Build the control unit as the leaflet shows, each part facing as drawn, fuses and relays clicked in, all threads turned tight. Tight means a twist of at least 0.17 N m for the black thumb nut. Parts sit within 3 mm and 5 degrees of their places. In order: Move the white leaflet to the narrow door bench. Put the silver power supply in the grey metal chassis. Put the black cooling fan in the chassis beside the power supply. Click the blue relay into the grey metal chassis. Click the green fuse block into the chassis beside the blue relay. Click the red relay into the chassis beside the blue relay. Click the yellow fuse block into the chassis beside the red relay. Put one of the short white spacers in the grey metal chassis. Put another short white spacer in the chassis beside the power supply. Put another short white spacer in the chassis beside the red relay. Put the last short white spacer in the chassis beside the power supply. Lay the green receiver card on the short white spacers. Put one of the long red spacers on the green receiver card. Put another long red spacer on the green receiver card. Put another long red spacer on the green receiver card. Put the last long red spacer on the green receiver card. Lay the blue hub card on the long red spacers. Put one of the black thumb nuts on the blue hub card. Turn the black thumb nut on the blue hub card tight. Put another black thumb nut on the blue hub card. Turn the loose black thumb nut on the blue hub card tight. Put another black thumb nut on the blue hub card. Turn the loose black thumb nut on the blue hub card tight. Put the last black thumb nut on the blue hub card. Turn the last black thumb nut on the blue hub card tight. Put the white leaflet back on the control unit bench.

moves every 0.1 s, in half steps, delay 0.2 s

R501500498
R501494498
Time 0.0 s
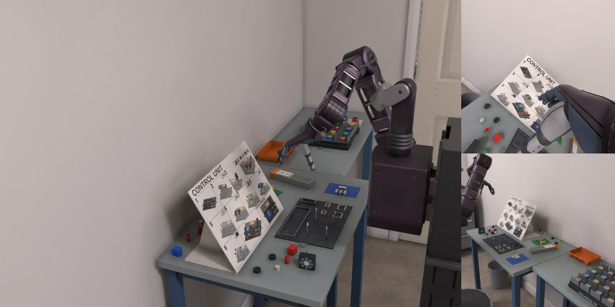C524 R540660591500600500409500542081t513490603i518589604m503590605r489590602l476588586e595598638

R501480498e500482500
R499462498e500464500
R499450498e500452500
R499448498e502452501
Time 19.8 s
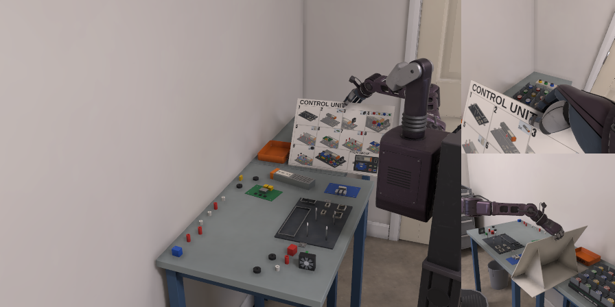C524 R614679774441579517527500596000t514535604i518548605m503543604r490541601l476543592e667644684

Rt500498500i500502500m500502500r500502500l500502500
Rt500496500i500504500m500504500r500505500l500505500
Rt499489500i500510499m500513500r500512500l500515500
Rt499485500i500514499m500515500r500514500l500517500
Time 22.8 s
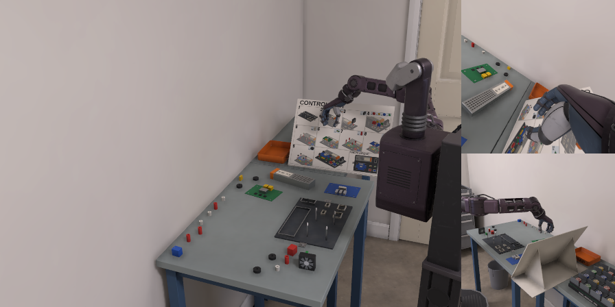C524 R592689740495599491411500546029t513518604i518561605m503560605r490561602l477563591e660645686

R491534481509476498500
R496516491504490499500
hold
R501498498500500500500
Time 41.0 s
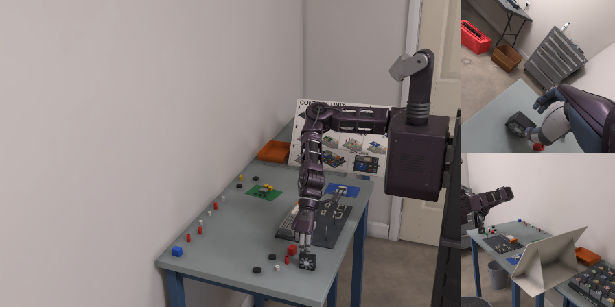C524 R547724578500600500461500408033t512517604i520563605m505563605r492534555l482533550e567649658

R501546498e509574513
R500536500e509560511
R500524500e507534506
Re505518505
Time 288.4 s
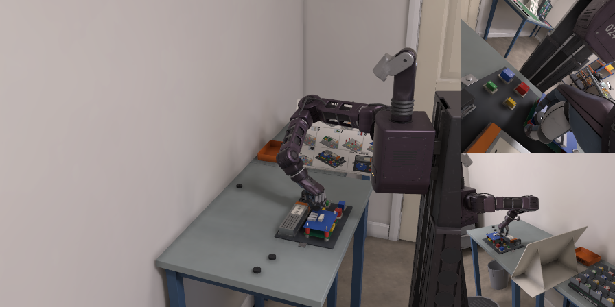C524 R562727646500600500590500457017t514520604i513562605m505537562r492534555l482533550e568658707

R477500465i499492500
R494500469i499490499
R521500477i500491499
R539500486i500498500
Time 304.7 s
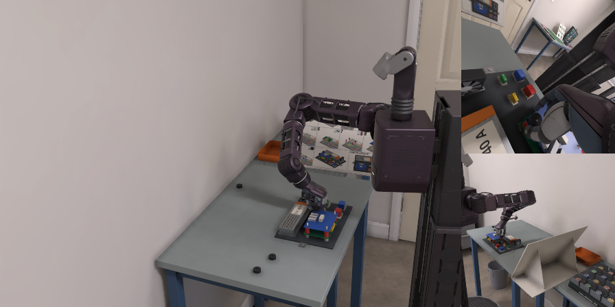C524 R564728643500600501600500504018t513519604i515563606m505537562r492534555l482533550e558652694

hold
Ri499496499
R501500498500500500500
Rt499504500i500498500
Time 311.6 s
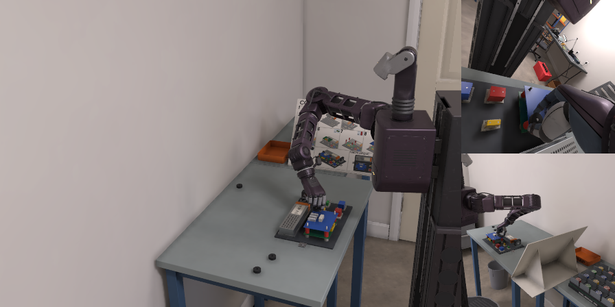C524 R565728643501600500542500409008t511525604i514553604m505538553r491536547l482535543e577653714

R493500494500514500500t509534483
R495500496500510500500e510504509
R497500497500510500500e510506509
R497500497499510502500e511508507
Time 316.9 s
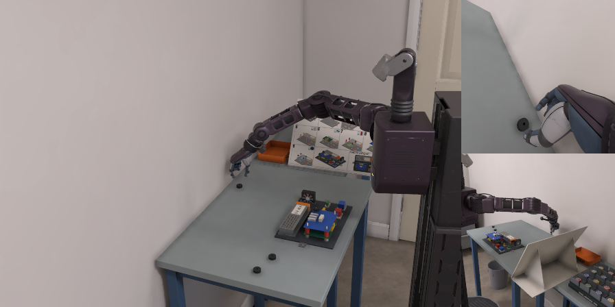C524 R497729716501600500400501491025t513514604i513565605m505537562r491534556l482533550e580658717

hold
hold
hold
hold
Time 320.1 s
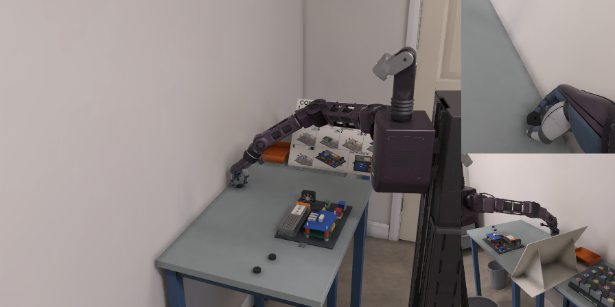C524 R496740717500600500400500492013t513521604i513556605m505537562r491534556l482533550e577665714

Rt500505499i501493498m500500499r500500499l500500499
Rt501510497i502490496m500500497r500500497l501500498
Rt501512497i502490497
R503488497499498502500t501512497i501489497m500500497l501501498
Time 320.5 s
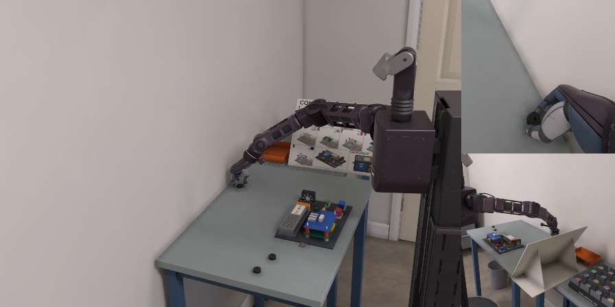C524 R496740717500600500400500492012t513521604i513554605m506537562r491534555l482533549e577665714

R504470495500494500500m500500497r500500498l501500498
R518452480500480500500r500500498l500500498
R544442454502460501500m500500497r500500498l500500498
R569444430500442500500
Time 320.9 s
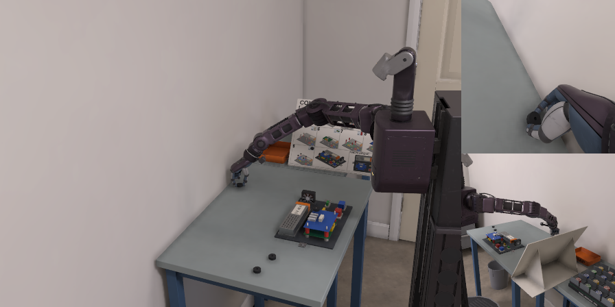C524 R497738717500600500400500490010t513523604i513554605m506537558r491534552l483533547e578663714

R585456416500428500500m500500498r500500498l500501498
R589468410500420500500m500500498r500500498e555494527
R586476412500416500500e538496519
R581480414499416498500m500501498r500501498l500501499
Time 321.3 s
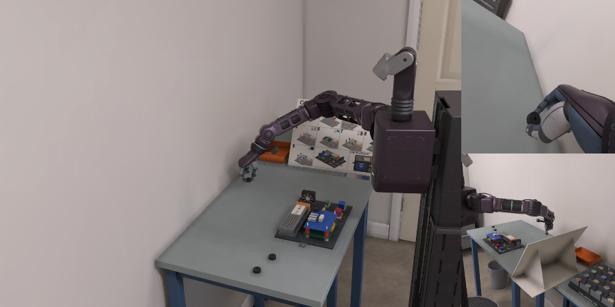C524 R508728705500600501410500457010t513522604i513553605m506537555r492534550l482533545e589659721

R580484418499416498500
R577482422499416498500
R575484423499416498500
R574484425499416498500e485496494
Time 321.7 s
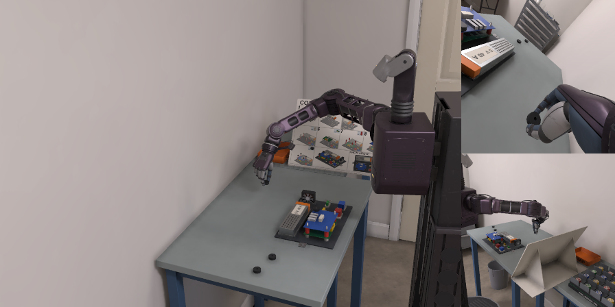C524 R524724689499600501447501415011t513522604i513553605m506538553r492535548l482535543e595658724

R573484424501416498500e481490493
R575484423500416500500
R575484423501416498500
R575484423499416498500
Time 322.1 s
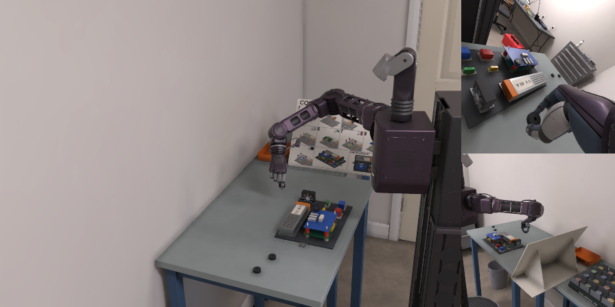C524 R538721675499600501500501400011t513522604i513553605m506538552r492535548l482535543e593658723

R577484422499416498500
R580484418501418498500e441480467
R583482415501418498500
R586484414501420498500
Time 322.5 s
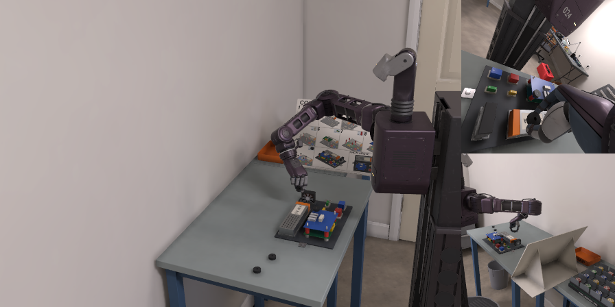C524 R553718660499600500554501416011t513522604i513553605m506538552r492535548l482535543e586658720

R588490412501424498500
R577504422501436498500
R563522436499448498500
R540534459498466499500e446486440
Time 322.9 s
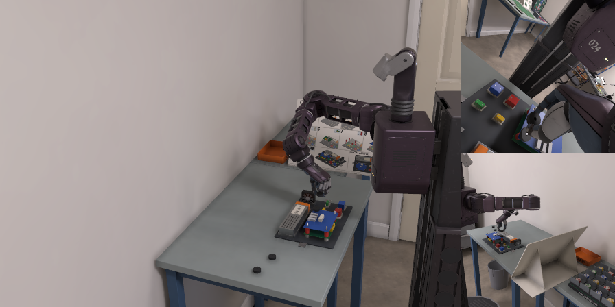C524 R570715644499600501590502456011t513522604i513553605m506538552r492535548l482535543e572655710

R520536481498482499500
R506526493
hold
R501504498
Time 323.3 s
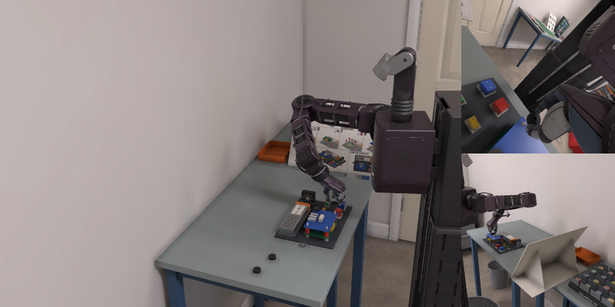C524 R579720635499600500598501482011t513522604i513553605m506538552r492535548l482535543e561654698

Rt500511497r500501499
hold
hold
hold
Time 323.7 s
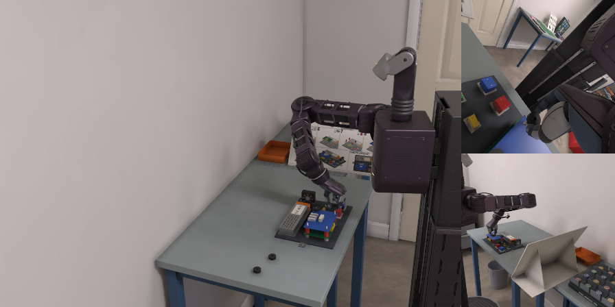C524 R579722635499600500598501482011t513522604i513553605m506538552r492535547l482535543e561656697

hold
hold
R501502498
R500504500
R500508500
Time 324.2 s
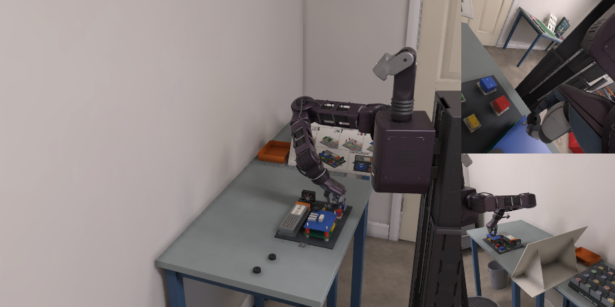C524 R579722635499600500598501482011t512523604i513554605m506538552r492536547l482535543e561656697

R500512500501500498500
R502512499
R501512498
R501508498
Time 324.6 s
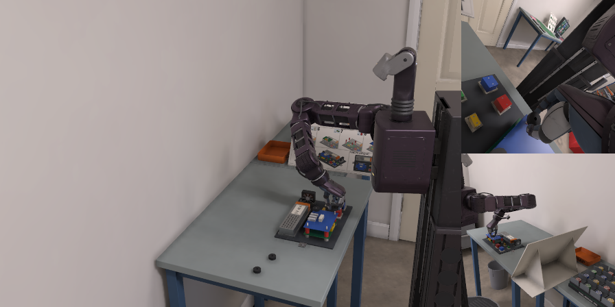C524 R579724635500600500598500482011t512523604i513554605m506538552r492536547l482535543e561657698

R501506498
hold
hold
R501500498
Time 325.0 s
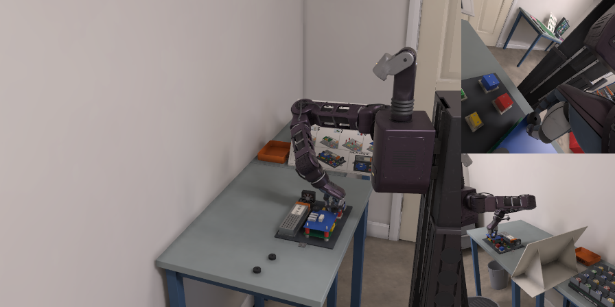C524 R579726635500600500598500482011t512523604i513554605m506538552r492536547l482535543e561658697

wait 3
R501502498
R502506499
R502506499
R501506498
R501504498
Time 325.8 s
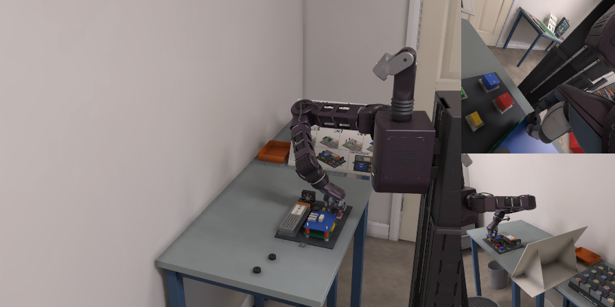C524 R579727635500600500598500482011t512523604i513554605m506538552r492536547l482535543e561659697

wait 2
Rt500506499i501494499
Rt500501500i500499500
Rt500498500i500502500
Rt500496500i500504500
hold
Rt500498500i500503500
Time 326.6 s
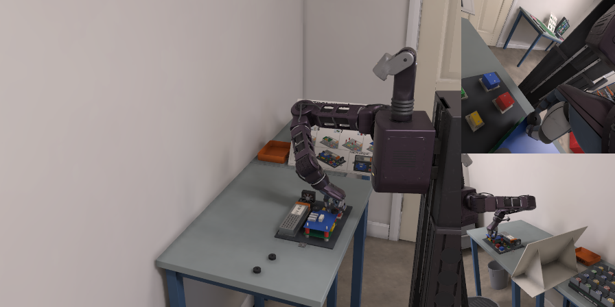C524 R579727635500600500598500482013t512521604i513555605m506538552r492536547l482535543e561659697

Ri500502500m500499504r500498502l501498502
Ri500502500m500499505r500499505l500498504
R495498505m500500505r500499504
R481498518m500500505
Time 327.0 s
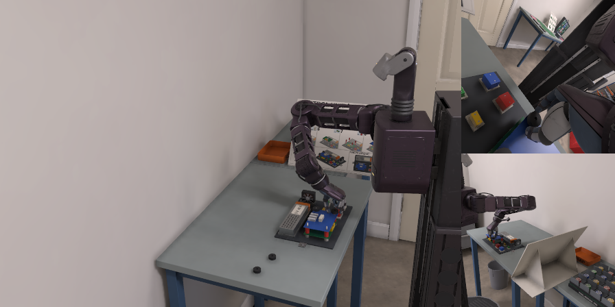C524 R579727635500600500598500482017t512518604i513559605m506537554r492534548l482534544e561660697

R477498515m500500505r500500502l501500501
R483498495l501500501
R487500474501500502500i501495499r500500502l500500501
R483500462i501492499r500500502l500500501e476498466
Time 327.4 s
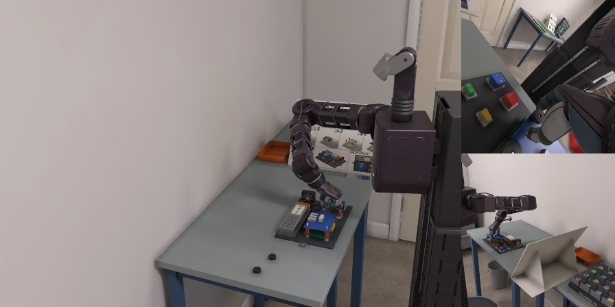C524 R576727638501600500598499482021t512518604i512566606m506537561r492534552l482533547e562659699

R491500464i500490499l500500501e479498469
R513500475i500488499r500500502l500500501e488498482
R534500489i501491499l500500501
R544500500i501500500l500500501
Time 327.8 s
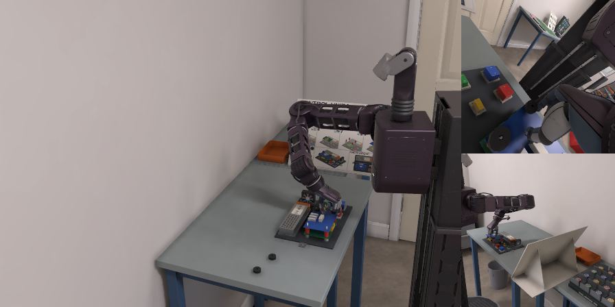C524 R574727632500600500598500482018t512518604i513560605m506537562r492534554l482533548e558659694

R535500510i500504500
R521500520
R513500528
R515500535t505503500
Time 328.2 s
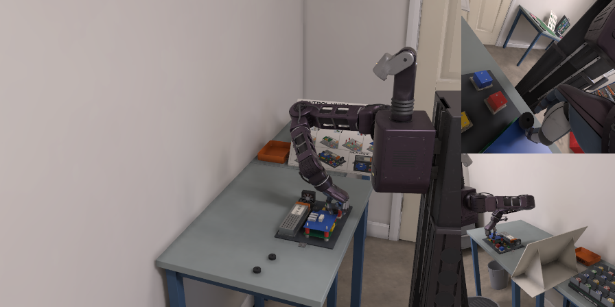C524 R581727633499600500598501482019t510517604i513559605m506537562r492534555l482533549e559659694

R508498533
R489498524t509510500
R469498508t506510500
R460500495t501502500
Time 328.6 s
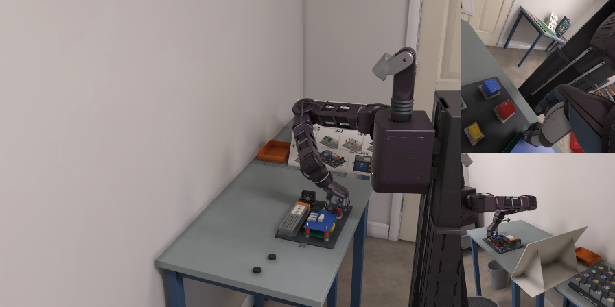C524 R582727639499600500598501482021t512515604i513560605m506537562r492534555l482533549e563659700

R465500484t498499500
R480500476e482498476
R486500467e477496469
R484500458t499499500i499494500
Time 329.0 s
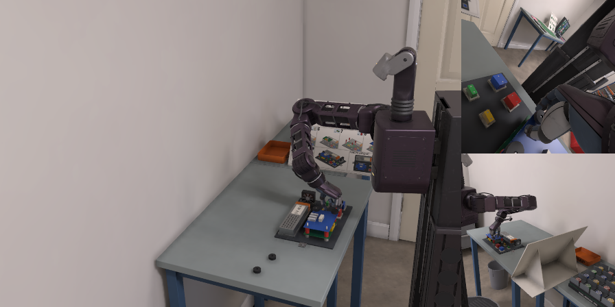C524 R576727638500600500598500482018t514520604i513564605m506537562r492534555l482533549e562659700

R492500462i498491500
R513502475i499489499
R534500491
R543500501i501500500
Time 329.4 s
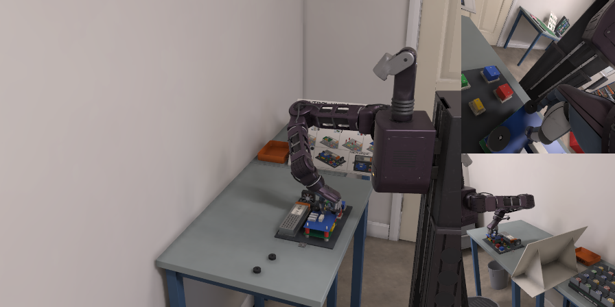C524 R574727632500600500598500482018t513519604i512561606m506537562r492534555l482533549e558659693

R535500510i500502500
R521500520
R515498529
R515498535t504503500i500501500
